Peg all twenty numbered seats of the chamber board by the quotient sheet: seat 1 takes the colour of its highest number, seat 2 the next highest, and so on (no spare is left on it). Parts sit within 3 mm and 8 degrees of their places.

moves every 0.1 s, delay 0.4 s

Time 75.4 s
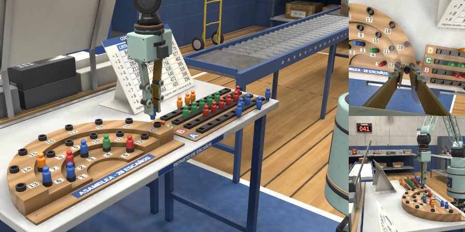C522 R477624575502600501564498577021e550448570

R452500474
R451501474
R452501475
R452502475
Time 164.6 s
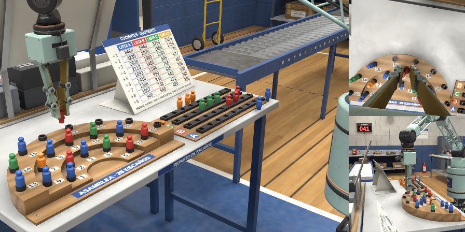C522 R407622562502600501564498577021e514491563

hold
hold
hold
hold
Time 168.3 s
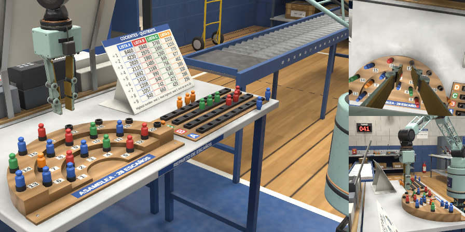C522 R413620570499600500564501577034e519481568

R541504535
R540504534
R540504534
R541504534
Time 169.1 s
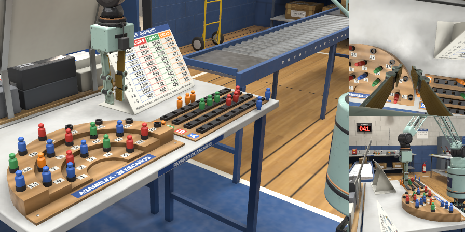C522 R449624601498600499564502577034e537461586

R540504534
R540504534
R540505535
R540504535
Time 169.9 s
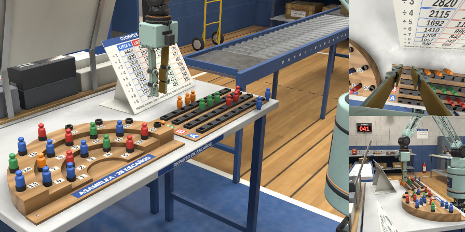C522 R485628631499600499564502577034e554450605

R508508507
hold
hold
hold
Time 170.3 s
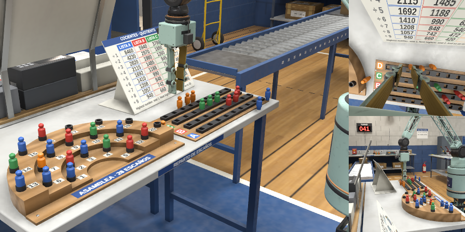C522 R500631644499600499564502577034e560449614

hold
R500512501
R500524501
R499528500
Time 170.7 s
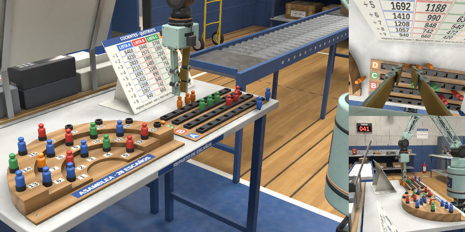C522 R502633646500600499564501577034e560449616

R501521499
R500512500
hold
hold
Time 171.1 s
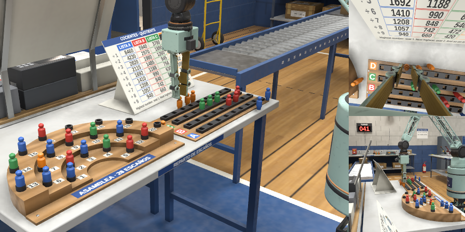C522 R502638646500600500564500577034e557453617

hold
R500500500500500500481
hold
hold
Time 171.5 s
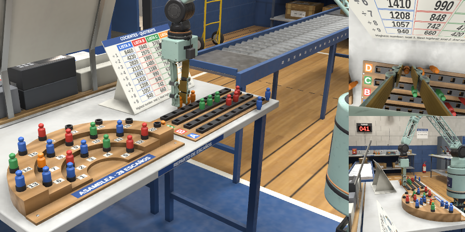C522 R502644646500600500564500577034e553457619

hold
hold
hold
R500499500
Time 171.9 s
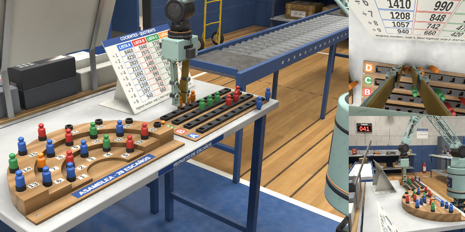C522 R502644646500600500564500577026e553456619

R500493500500500500490
R500485500
R498474498
R493468494
R482473485
R469485477
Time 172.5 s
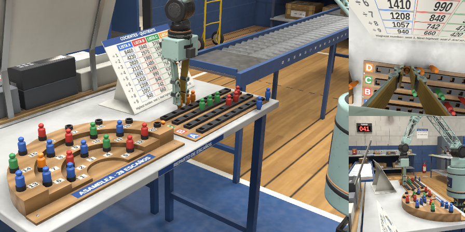C522 R502643646500600500564500577021e554456619

R461493471
R458496468
R457497467
R457497467
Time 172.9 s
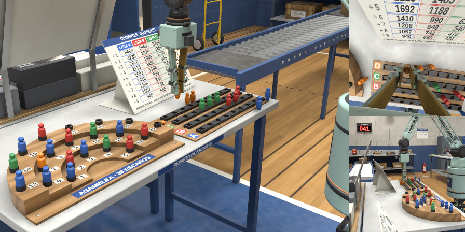C522 R499631643499600500564500577021e559449613

R457497467
R457497467
R458497467
R458497467
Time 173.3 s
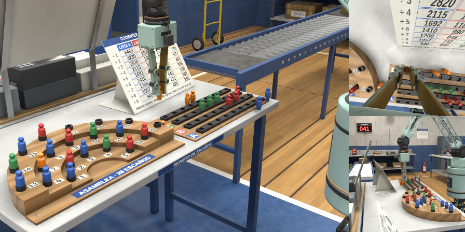C522 R481628629502600501564498577021e551453603

R457497468
R458497468
R458497467
R458497467
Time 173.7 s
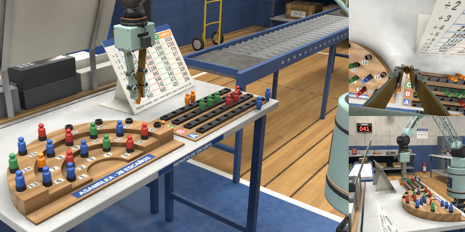C522 R463627615502600501564498577021e542458594

R457497467
R457498468
R458497468
R459498468
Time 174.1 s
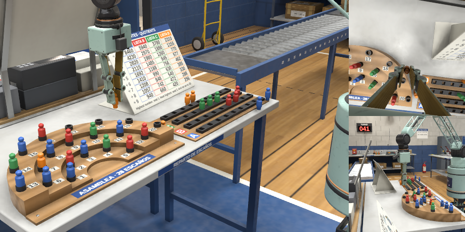C522 R444625600502600500564499577021e533466585

R463503472
R469509477
R481514486
R492514494
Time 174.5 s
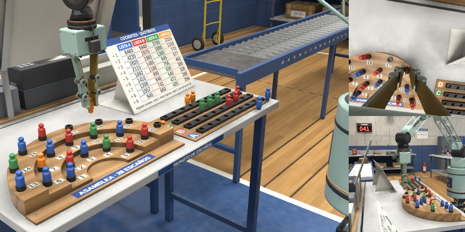C522 R426623586502600500564498577021e524476577

R497509499
hold
hold
hold
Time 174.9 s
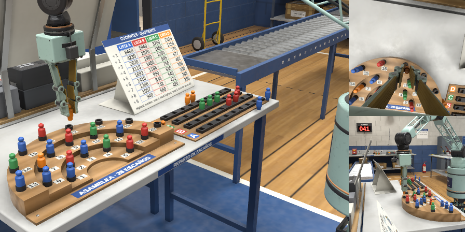C522 R413626575502600501564498577021e516487571

R500501500
R500502500
R500504500
R501505500
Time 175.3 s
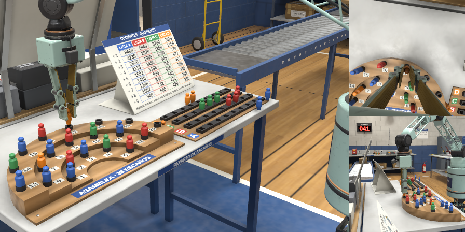C522 R412628575500600500564500577021e516487571

R501505500
R500504500
R500504500
R500504500
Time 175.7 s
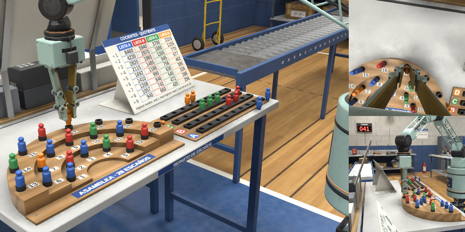C522 R412629575500600500564500577021e515488571

R500504501
R500504501
R500505500
hold
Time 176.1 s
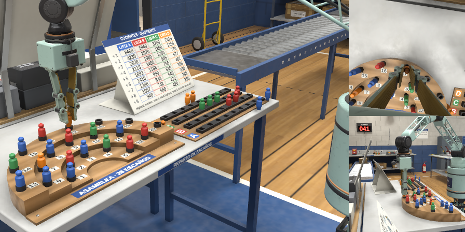C522 R412631575500600500564500577021e515489571

hold
R500501500500500500513
hold
hold
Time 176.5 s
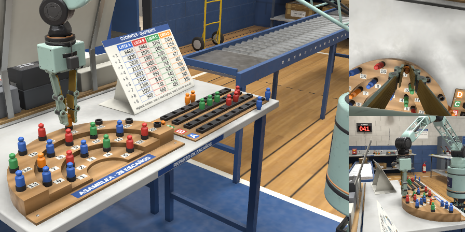C522 R412633575500600499564500577021e514489571

hold
hold
hold
R500496500
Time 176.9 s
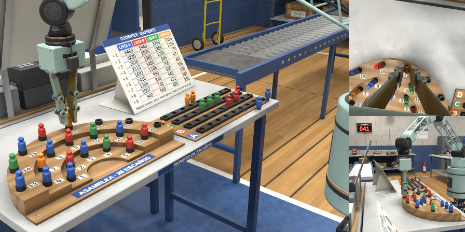C522 R412633575500600500564500577025e514489571

R500488500
R502478501
R504468502
R514470506
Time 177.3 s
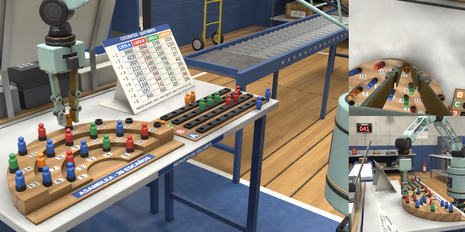C522 R412633575500600500564500577034e514490571

R529481512
R541494518
R547500521500500499500
R551502523
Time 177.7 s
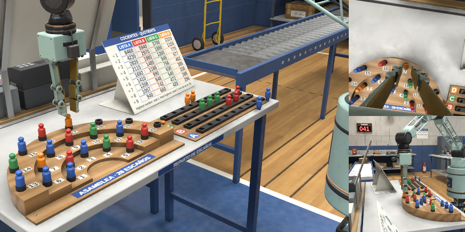C522 R413622576499600500564501577034e517484571

R552503523
R552503523
R550504522
R550504522
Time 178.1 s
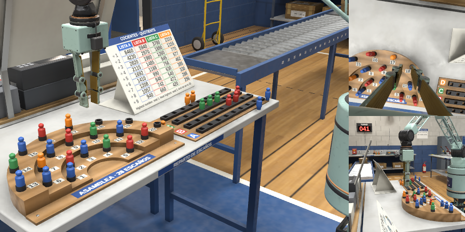C522 R432620584498600500564501577034e528470575

R551504523
R551503523
R551503522
R551504522
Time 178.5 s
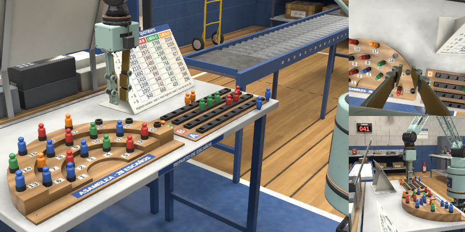C522 R454622594498600500564502577034e540458581

R551504523
R550504523
R551504523
R551504522
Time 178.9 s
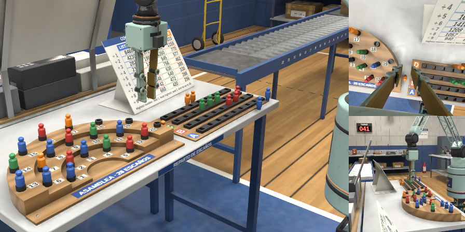C522 R477623604498600500564502577034e551449587

R551504522
R550503523
R550504523
R550504522
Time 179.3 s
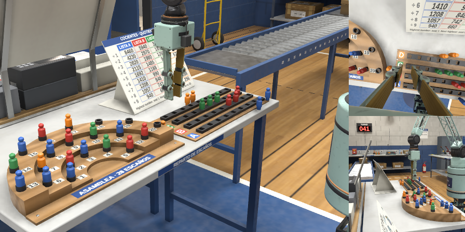C522 R499625614498600499564502577034e561442594

R550504522
R551504523
R551504523
R551504523
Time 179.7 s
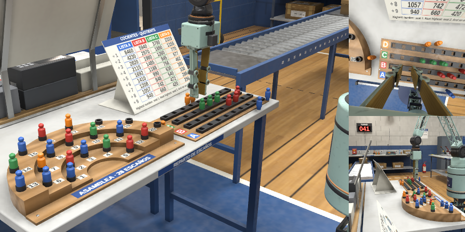C522 R521627624498600499564502577034e571437602

R551504523
R550504523
R551504523
R548505522
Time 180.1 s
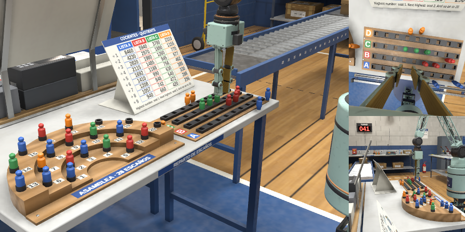C522 R544628634498600499564502577034e581434610

R544506520
R535508515
R523510511
R512509505
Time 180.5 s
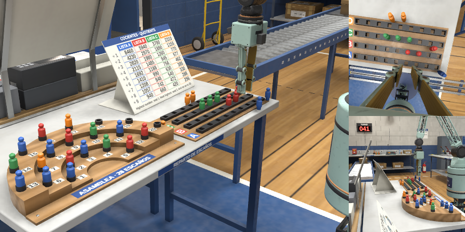C522 R566630644498600499564502577034e592432620

hold
R500501501
hold
hold
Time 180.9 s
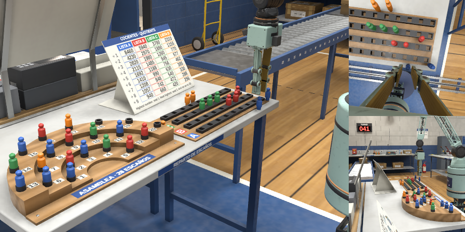C522 R579634650498600499564502577034e598434630

hold
R500512500
R500523500
R500527501
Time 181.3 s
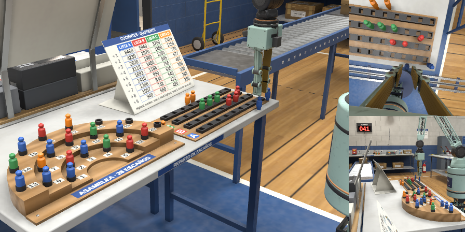C522 R580634650500600500564500577034e597434631

R501521500
R500512500
hold
hold
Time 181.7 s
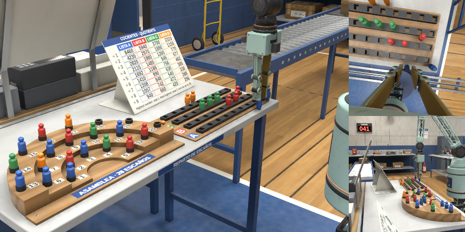C522 R580641650500600500564500577034e593438635

R500500500
R500501500500500500481
hold
hold
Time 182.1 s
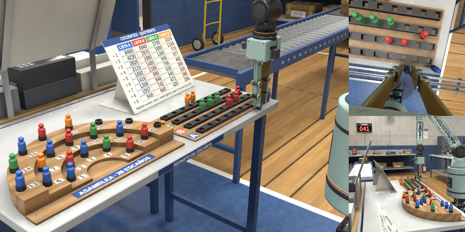C522 R580645650500600500564500577034e588443640

hold
hold
hold
R500498500
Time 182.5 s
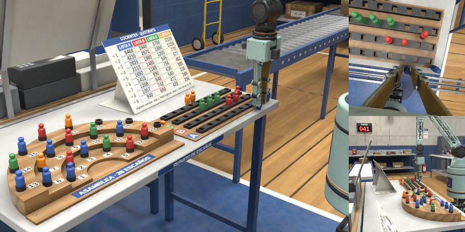C522 R580645650500600500564500577025e588444640

R500492500500500500490
R500484500
R497473498
R490467496
R475474489
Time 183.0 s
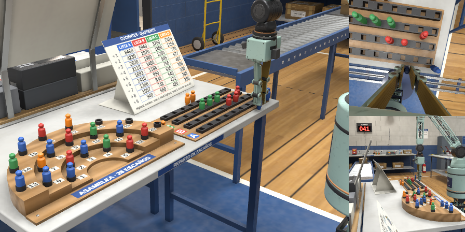C522 R580645650500600500564500577021e589443640

R460487483
R451495480
R449496478
R448497477
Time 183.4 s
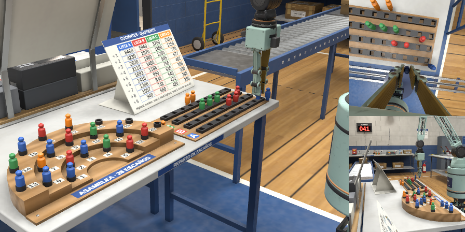C522 R577633649500600501564500577021e596435630

R448497476
R448498476
R448498477
R448498477
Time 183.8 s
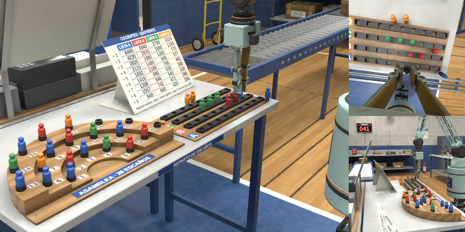C522 R556630640502600502564497577021e587433617

R448497477
R447498477
R448498478
R448497478
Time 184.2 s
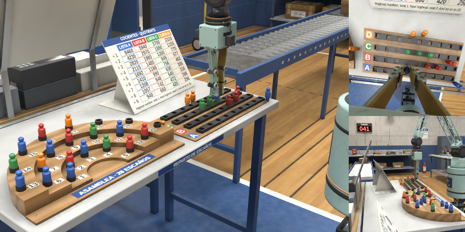C522 R533628630502600501564498577021e576436608

R448497477
R448498477
R448498477
R448498477
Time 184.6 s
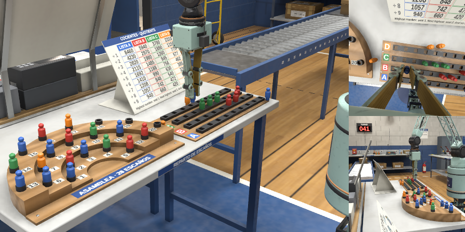C522 R511627620502600501564498577021e566440600

R448498478
R448499478
R448498477
R447498478
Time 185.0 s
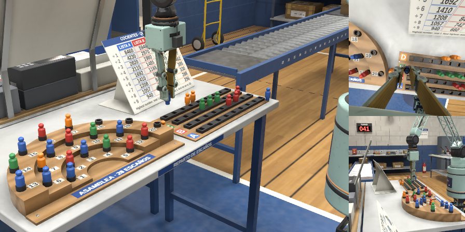C522 R488625610502600501564498577021e556445592

R448498478
R448499478
R449499478
R453503480
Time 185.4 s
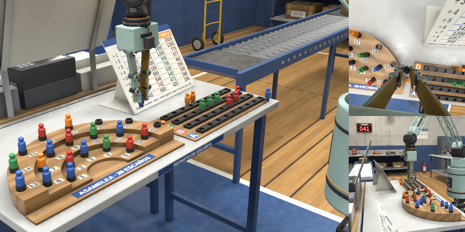C522 R466623600502600500564498577021e546453586

R461509483
R475514489
R489516495
R497510499
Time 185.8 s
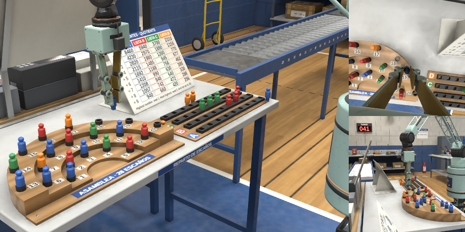C522 R444622591502600500564498577021e535463580

hold
hold
hold
R500501500
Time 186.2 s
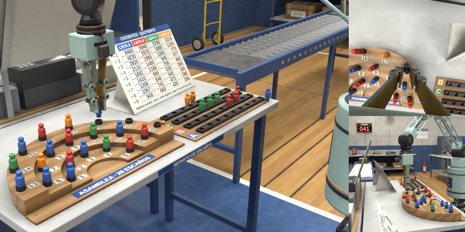C522 R434628586501600500564499577021e527471577

R500503500
R500505500
R500506500
R500504500
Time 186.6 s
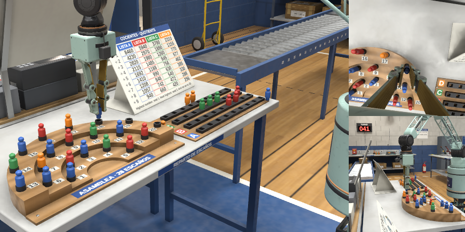C522 R434628587500600500564500577021e527471578

R500504500
R500504500
R500504500
R500506500
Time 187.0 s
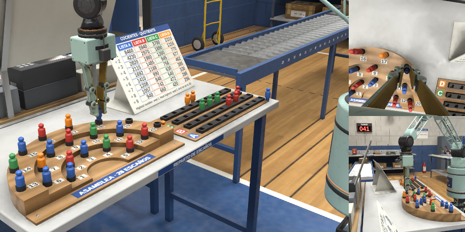C522 R435630587500600500564500577021e527472578

R500506500
R500504500
hold
hold
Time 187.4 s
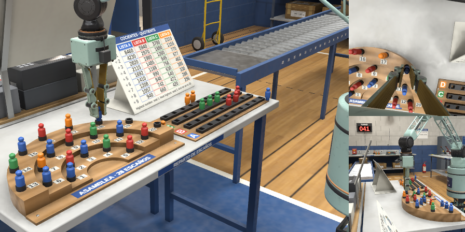C522 R434632587500600500564500577021e526473578

R500501500500500500513
hold
hold
hold
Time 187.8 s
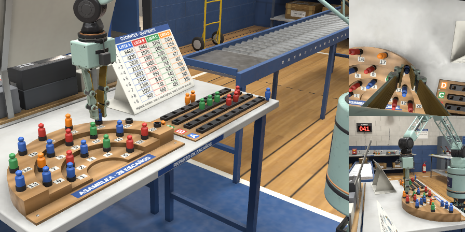C522 R434633587500600500564500577021e525474578

hold
hold
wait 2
R500498500
R500492500
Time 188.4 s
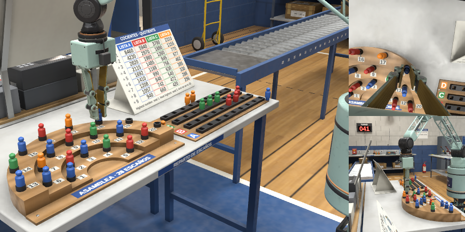C522 R434633587500600500564500577025e525474578

R501484500
R502472501
R507467504
R520475511
